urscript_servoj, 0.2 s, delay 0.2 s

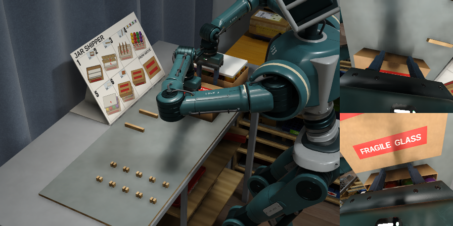R joints 101 33 -111 107 -86 74 -18, 427 -116 69, 1 -1 -100, 100 0 1, 60. L joints 80 30 -85 105 81 -92 -16, 426 82 68, 0 0 -100, 100 0 0, 60. Torso joints 360. Base. Camera -278 1465 1120, 40 -72 -58, -88 -48 0
servoj([1.7654, 0.5757, -1.9303, 1.8713, -1.4939, 1.2867, -0.3176]) # right
rq_move(116) # right
servoj([1.3910, 0.5218, -1.4773, 1.8258, 1.4191, -1.6084, -0.2774]) # left
rq_move(116) # left
set_torso([0.360])
set_base([0.000, 0.000, 0.0000])

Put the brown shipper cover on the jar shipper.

servoj([1.7349, 0.5453, -1.9675, 1.8528, -1.5287, 1.2362, -0.2992]) # right
servoj([1.3507, 0.5031, -1.5027, 1.8062, 1.3715, -1.5715, -0.2750]) # left
